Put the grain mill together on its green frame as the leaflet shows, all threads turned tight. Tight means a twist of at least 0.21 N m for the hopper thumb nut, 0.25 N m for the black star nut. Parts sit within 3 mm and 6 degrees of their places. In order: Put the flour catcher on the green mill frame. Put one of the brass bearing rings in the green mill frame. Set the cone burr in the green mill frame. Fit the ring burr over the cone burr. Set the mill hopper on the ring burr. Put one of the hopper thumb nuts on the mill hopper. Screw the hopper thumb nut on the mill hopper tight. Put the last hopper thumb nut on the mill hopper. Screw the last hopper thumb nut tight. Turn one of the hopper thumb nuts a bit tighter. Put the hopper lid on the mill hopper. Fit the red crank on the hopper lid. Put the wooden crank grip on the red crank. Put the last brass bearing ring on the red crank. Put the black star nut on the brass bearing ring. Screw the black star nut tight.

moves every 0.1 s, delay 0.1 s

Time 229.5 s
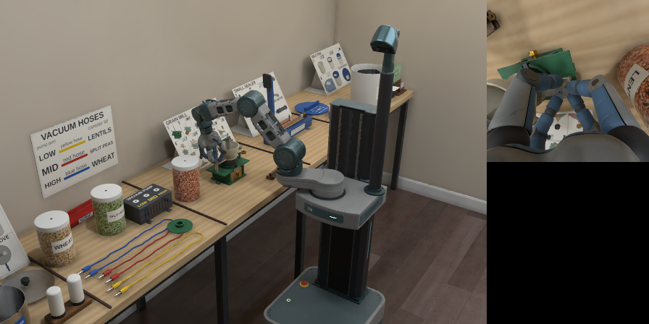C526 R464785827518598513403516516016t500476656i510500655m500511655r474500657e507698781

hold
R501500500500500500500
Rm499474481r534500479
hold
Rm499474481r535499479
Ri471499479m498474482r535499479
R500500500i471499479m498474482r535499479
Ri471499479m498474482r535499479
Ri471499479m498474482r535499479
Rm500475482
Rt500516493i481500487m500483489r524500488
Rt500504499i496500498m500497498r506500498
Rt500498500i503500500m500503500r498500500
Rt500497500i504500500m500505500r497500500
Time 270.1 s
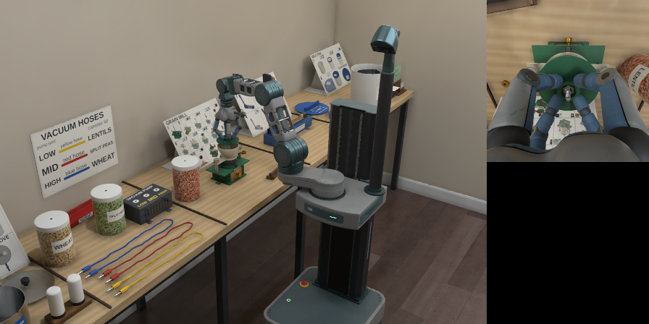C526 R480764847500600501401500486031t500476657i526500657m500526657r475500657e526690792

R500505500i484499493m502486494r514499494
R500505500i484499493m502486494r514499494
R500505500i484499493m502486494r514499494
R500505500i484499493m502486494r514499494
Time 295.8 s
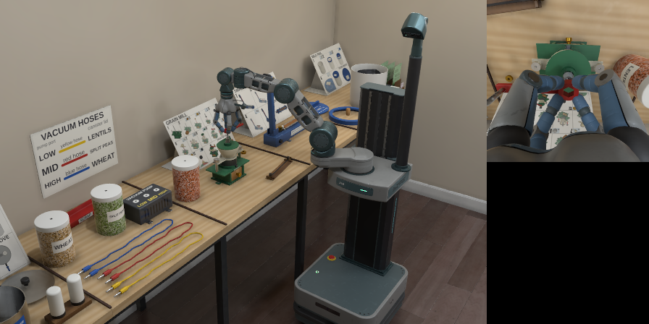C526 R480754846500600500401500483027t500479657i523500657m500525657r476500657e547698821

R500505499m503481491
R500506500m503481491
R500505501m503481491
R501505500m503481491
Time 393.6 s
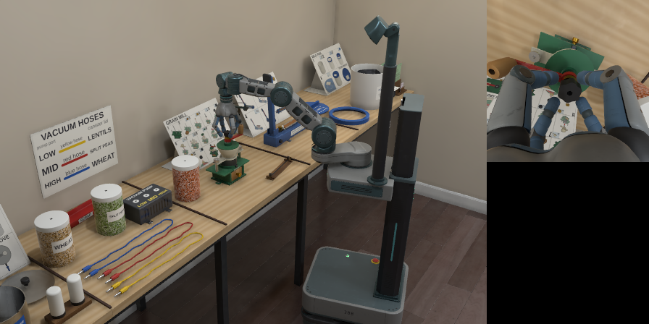C526 R479759847500600500423500436047t500467657i533500658m500533657r467500657e543702823

R500500500500444500500
R500500500500444500500
R500500500500444500500
R500499500500444500500
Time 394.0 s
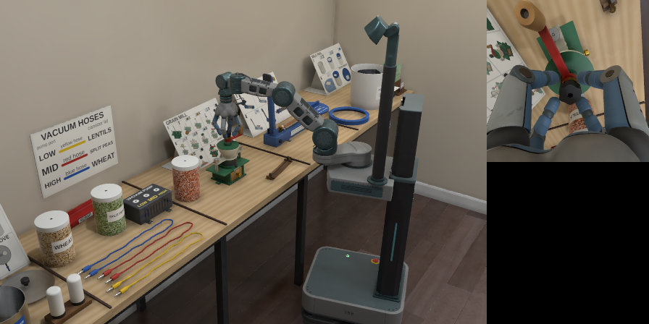C526 R479759847500600500495500400047t500467657i533500658m500533657r467500657e545702823

R500499501500450500500e501501500
R500499501500470501500
R499500499500489500500
hold
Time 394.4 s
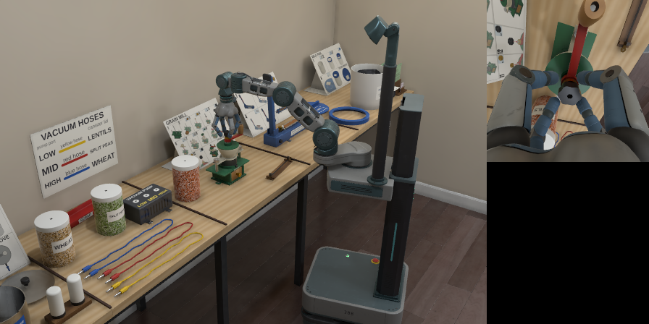C526 R479758847500600500541500409047t500467657i533500658m500533657r467500657e546702823

hold
R500499500i499500500m500499500r501500500
Rt500504500i495500500m500495500r505500500
hold
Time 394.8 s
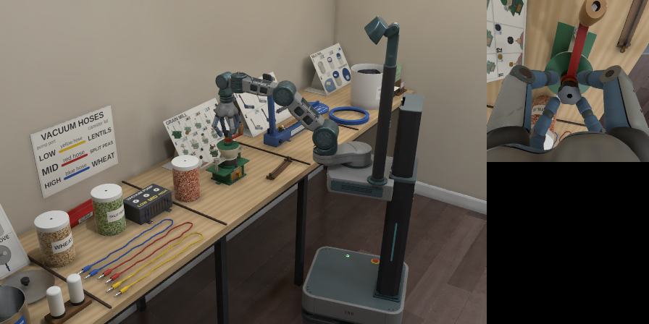C526 R479758847500600500541500409045t500468657i532500658m500532657r468500657e546701823

Rt500504500i495500500m500495500r505500500
Rt500504500i495500500m500499500r505500500
Rt500504500i495500500m500501500r505500500
Rt500504500i495500500m500501500r505500500
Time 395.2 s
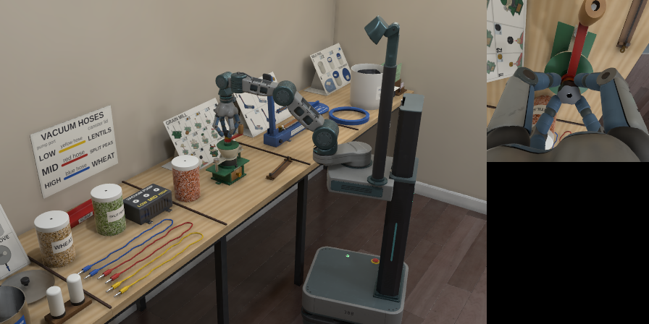C526 R479758847500600500541500409037t500473657i526500658m500529658r474500657e546701823

Rt500504500i500500499r502500500
Rt500504500i500500499r499500500
Rt500504500
Rt500499500i498500499m500498499r502500499
Rt500506497i486500494m500486495r514500494
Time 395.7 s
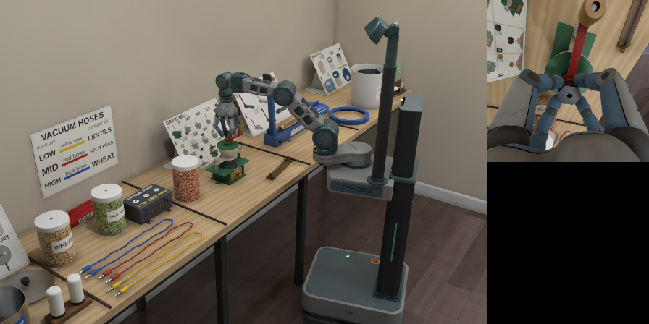C526 R479758847500600500541500409032t500478657i526500657m500529657r475500657e546701823

Rt500514493i475500488m500476489r525500488
Rt500519490i470500484m500470485r530500484
Rt500512494i479500490m500480491r521500490
R500499500500514501500
R500499500500536501500
R500500500500551500500t500512494i478500489m500479490r522500489
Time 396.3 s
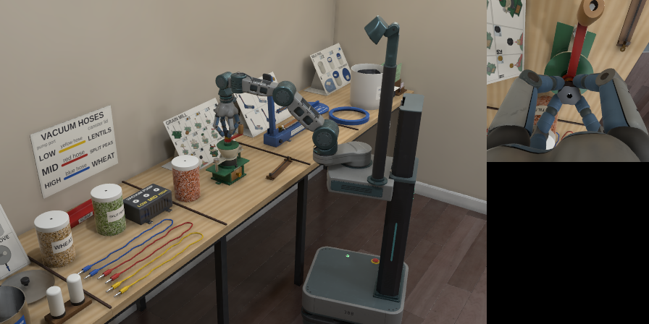C526 R479759847500600500527500404029t500479656i525500657m500527657r476500657e545703822

R500500500500556500500t500514493i475500487m500476488r525500487
R499499500500557500500t500516492i472500485m500473486r527500485
R498499500501557500500t500517491i471500484m500472485r528500484
R498499500501556500500
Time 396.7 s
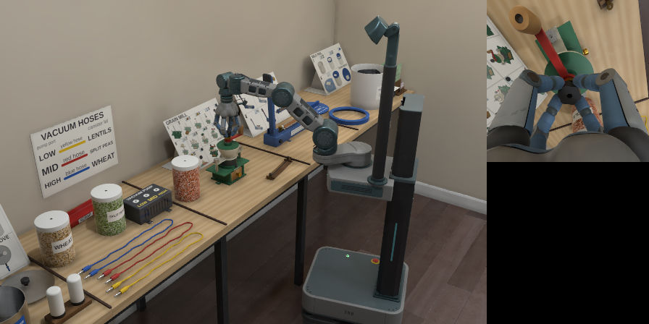C526 R480759847500600499450500414029t500479656i525500657m500527657r477500657e543702823

R498499500500556500500
R497499500500557500500
R497499501501557500500
R497499501501556501500
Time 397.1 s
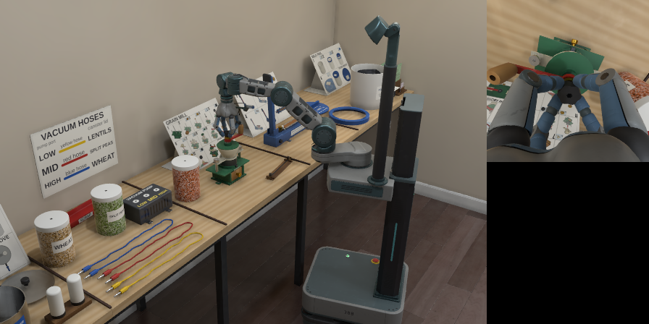C526 R480759847501600499403501478029t500479656i525500657m500527657r477500657e542702825

R496499502501556501500
R496499502500557501500
R496499503500557501500i471499484m501474486r528499484
R496499503501557500500
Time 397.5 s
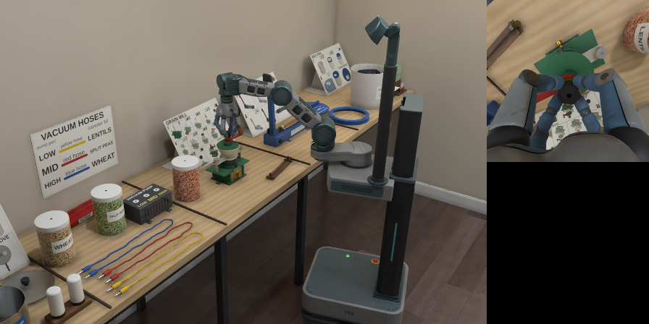C526 R480759846500600499417501556029t500479656i524500657m500526657r477500657e541703826

R497499504501556500500
R497499505501556501500
R497499505501557501500i472499484m501473486r529499484
R498499506501557501500
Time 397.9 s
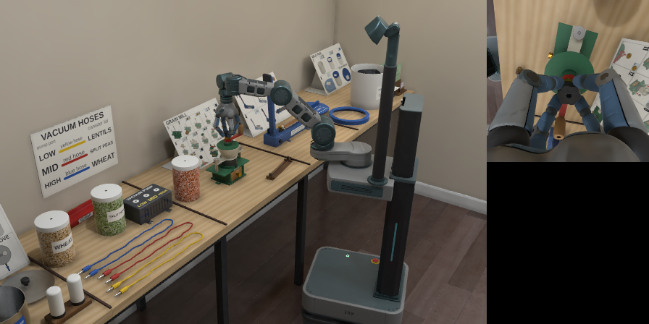C526 R480759846501600500483500599029t500479656i524500657m500527657r476500657e542702827

R498499506501557501500i472499485m501473486r529499484
R499499506501558500500i472499484m501473486r529499483
R499499506500557500500i472499484m501473486r529499483
R500499506500557501500i472499484m501473486r529499483
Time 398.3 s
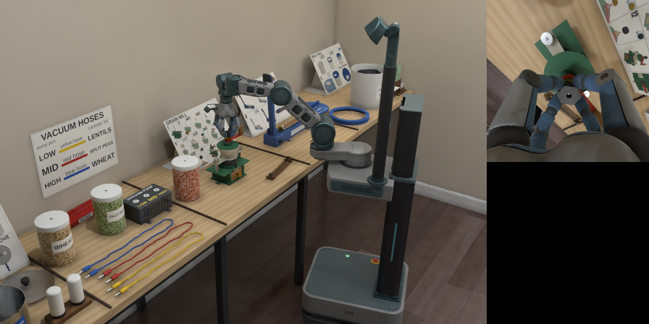C526 R479759846501600500560500580029t500479656i524500657m500527657r476500657e542702828

R501499505501557501500i472499485m501473486r529499484
R501499505501557500500i472499485m501473486r529498484
R501499505500557500500i472498484m501473486r529498483
R501498504500557500500i472498484m501473486r529498483
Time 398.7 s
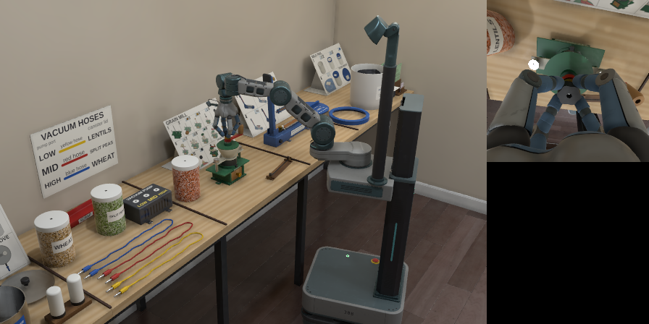C526 R479759846500600500599500511029t500479656i524500657m500527657r476500657e541703828

R501498503500557500500i472498485m501473486r529498483
R502498503501543500500i472498484m501473485r529498483
R502498502501521500500i472498484m501473485r529498483
Ri472498484m502473485r529498483
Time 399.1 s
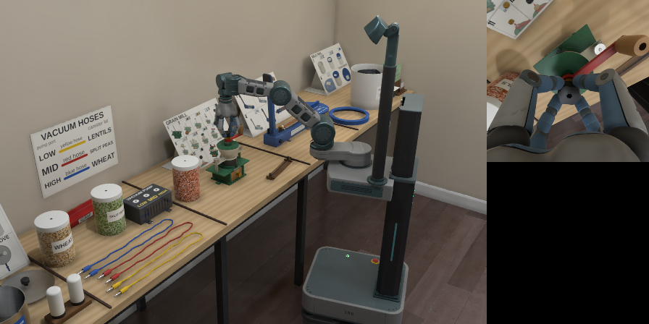C526 R479759847500600500584500446029t500479656i524500657m500527657r476500657e542702828

Ri472498484m502473485r529498483
Ri472498484m502473485r529498483
Rt500512494i480499490m501480491r521499489
Rt500504499i494500498m500494498r506500498
Rt500499500i501500500m500501500r499500500
Rt500497500i503500500m500503500r497500500
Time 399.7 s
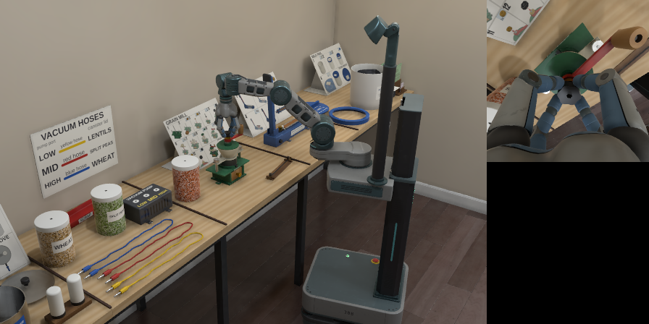C526 R479759847500600500583500445031t500478657i525500657m500528657r475500658e542702828

R501499501t500494500i505500500m500505500r495500500
Rt500490500i508500500m500508500r493500499
Ri506500500m500505500r493500499
Ri503500500m500501500r496500500
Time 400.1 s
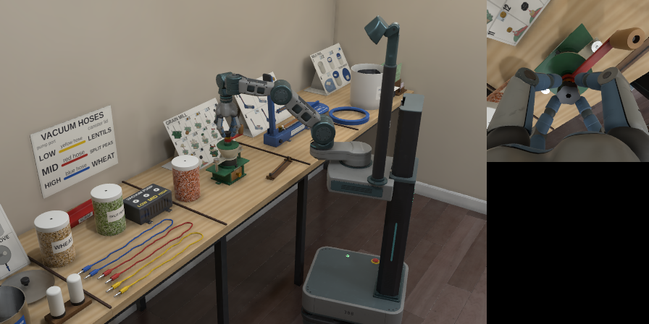C526 R479758847500600500583500444045t500470657i531500657m500534657r469500657e542702828

R500500500500495500500t500499501m500498500r499500500
R500501500500474500500t500500501
R500501500500452500500
R500501500500442500500
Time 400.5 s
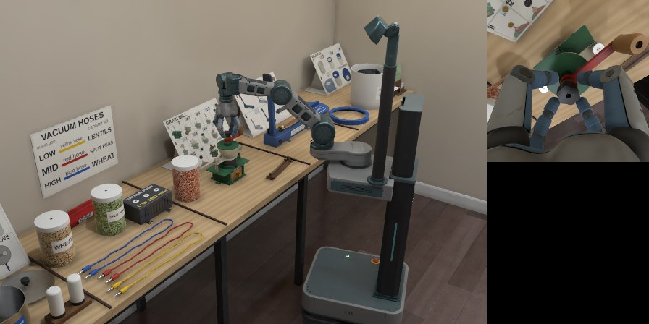C526 R479759847500600500594500467047t500467658i533500657m500533657r467500657e542702828

R501500500500440500500
R500500501500440500500
R500500500500440500500
R500500500500440500500
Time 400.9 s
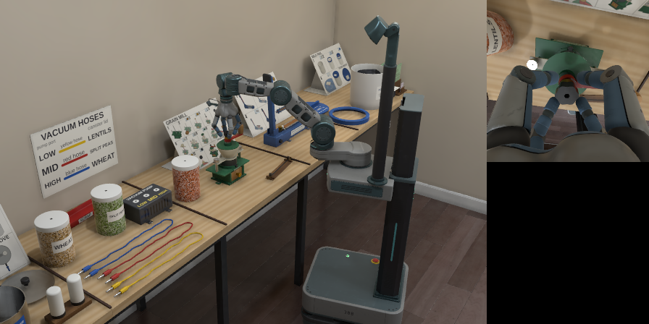C526 R479759847500600500586500551047t500467658i533500657m500533657r467500657e541703828

R500500500500440500500
R500500500500440500500
R500500500500441499500
R501500500500441499500
